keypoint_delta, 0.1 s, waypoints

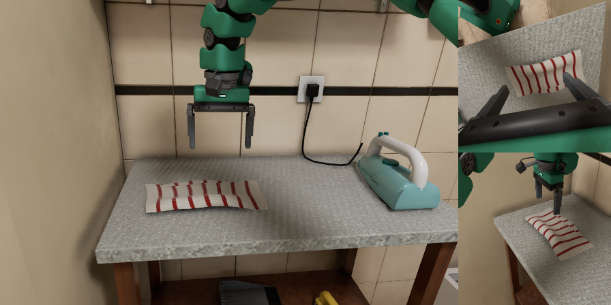R -13 223 608, 0 100 0, -100 0 -9, 110. Camera 393, 1 38 93, 100 -3 0

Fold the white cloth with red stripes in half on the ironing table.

R449478424500500499500499498
